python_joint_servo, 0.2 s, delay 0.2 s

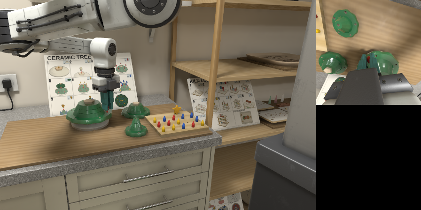R joints -51 79 105 107 -75 -79 108, 728 -31 112, 0 -1 -100, -22 98 -1, 12. Torso joints 594. Base. Camera -157 291 450, 80 -50 -34, -52 -85 2
arm.servo_j([-0.893, 1.383, 1.830, 1.871, -1.312, -1.378, 1.891])
arm.gripper.move(0.012)
torso.move(0.594)
base.move(0.000, 0.000, 0.000)

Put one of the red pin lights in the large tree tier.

arm.servo_j([-0.938, 1.388, 1.840, 1.835, -1.315, -1.366, 1.981])
arm.gripper.move(0.010)
